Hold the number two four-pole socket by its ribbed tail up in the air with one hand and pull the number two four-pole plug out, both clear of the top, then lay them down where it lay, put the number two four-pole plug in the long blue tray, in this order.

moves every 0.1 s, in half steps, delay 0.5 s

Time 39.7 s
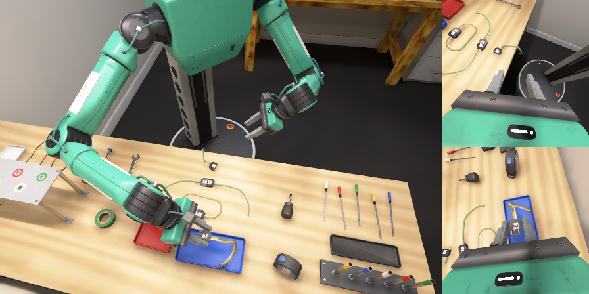C553 R479674298559579486478500403031e375646363 L513668390428570500499500600051e584676465

R489526505
R493514504
hold
hold
R501502504501500502511
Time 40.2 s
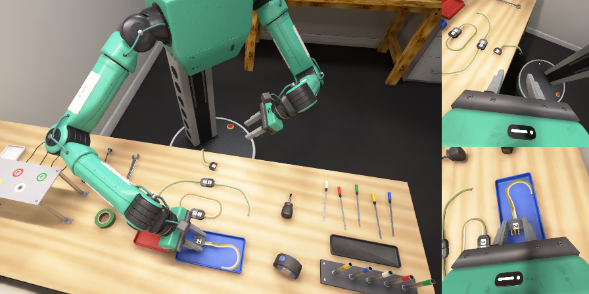C553 R474691300559579486478500403031e371649368 L513669390428570500499500600051e584676465

hold
R501500502500500500500
R499500503
R499498503
R499484503
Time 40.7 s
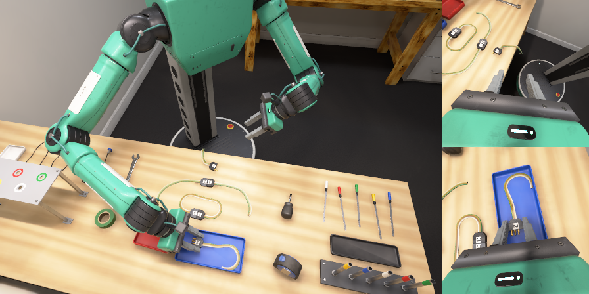C553 R472695300559579486478500403031e370650369 L513669390428570500499500600051e584676465

R499462503
R491434504500500500503
R477416508500500500506
R463410510
R457414511
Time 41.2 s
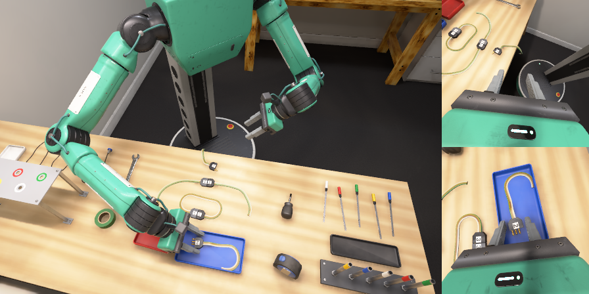C553 R472695300559579486478500403042e370650369 L513669390428570500499500600051e584676465

R462430511
R472450509
R484474505
R495490503
hold
